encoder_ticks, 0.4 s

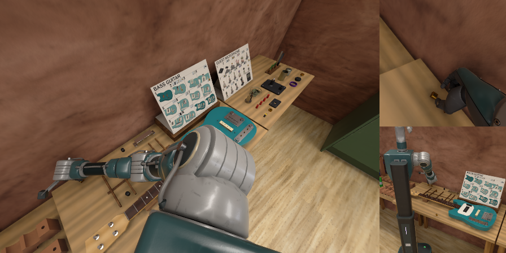R joints 35 9 -27 54 2 -52 35, 683 -140 43, 0 0 -100, 98 -20 0, 16, tips 15 25 124, 15 68 125, 6 43 74, -10 40 66, -22 39 59. Torso joints 857. Base. Head -74 53. Camera 74 -75 770, 16 -58 -80, -96 -27 0
2447,2152,1745,2664,2070,1457,2444,16,15,25,124,15,68,125,6,43,74,-10,40,66,-22,39,59,857,0,0,2048,1201,2648

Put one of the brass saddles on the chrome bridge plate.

2445,2139,1742,2632,2046,1483,2463,16,15,24,124,15,69,125,6,43,74,-10,40,66,-21,39,60,857,0,0,2048,1201,2648
